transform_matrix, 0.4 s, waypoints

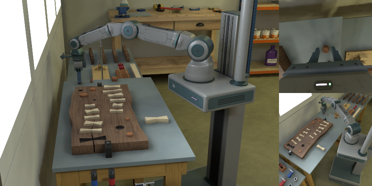R 549 -520 26, 0 0 -100, -28 -96 0, 41. Base. Camera 1081 1448 723, -40 -84 -36, -90 43 0
matrix: 0.959 -0.283 -0.004 0.549 -0.283 -0.959 0.003 -0.520 -0.004 -0.002 -1.000 0.026; gripper: 0.041
base: 0.000 0.000 0.000

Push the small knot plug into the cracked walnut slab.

matrix: 0.958 -0.288 -0.011 0.549 -0.288 -0.958 0.006 -0.521 -0.012 -0.003 -1.000 0.025; gripper: 0.003
